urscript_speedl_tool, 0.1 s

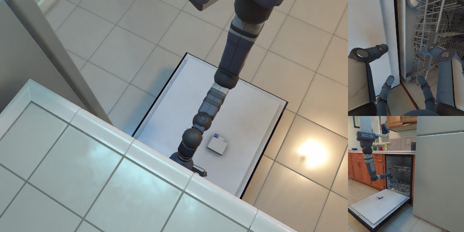R -12 1215 179, -27 85 -45, -91 -37 -17, 99, tips 0 -61 147, 55 0 147, 0 55 147, -55 0 146. Base. Camera 1562, -1 94 35, 100 1 0

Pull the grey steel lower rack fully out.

speedl(in_tool([0.140, 0.140, 0.118, 0.04, -0.06, -0.01]), a=5)
rq_move(84)
set_thumb([0.000, -0.065, 0.005])
set_index([0.148, 0.000, 0.025])
set_middle([0.000, 0.150, 0.025])
set_ring([-0.144, 0.000, 0.027])
set_base([0.000, 0.000, 0.00])
